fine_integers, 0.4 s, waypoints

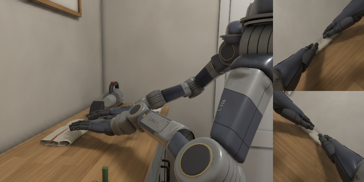R 574 -66 870, 45 12 -89, 85 24 46, 30, tips 56 104 74, 27 143 97, 4 153 102, -18 145 98, -40 123 85. L 572 75 869, 45 -11 -89, -86 22 -46, 31, tips 55 -104 74, 27 -146 94, 4 -153 102, -18 -145 98, -40 -123 85. Base. Camera 240 751 1178, 25 -96 -16, -97 -25 0
57426,-6556,87046,16932,22283,5481,2966,5580,10359,7394,2672,14323,9661,415,15327,10150,-1784,14474,9763,-3958,12278,8497,57195,7464,86933,-17092,22099,-5387,3060,5507,-10383,7406,2727,-14604,9402,385,-15281,10242,-1760,-14475,9773,-3986,-12254,8526,0,0,0

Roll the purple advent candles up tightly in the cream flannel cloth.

59644,-6530,84409,16925,22255,5537,2941,5584,10361,7385,2665,14311,9675,408,15313,10165,-1789,14461,9778,-3955,12284,8491,59377,7439,84301,-17080,22079,-5445,3065,5493,-10336,7487,2735,-14618,9401,378,-15283,10237,-1791,-14452,9802,-3993,-12241,8595,-1,0,1
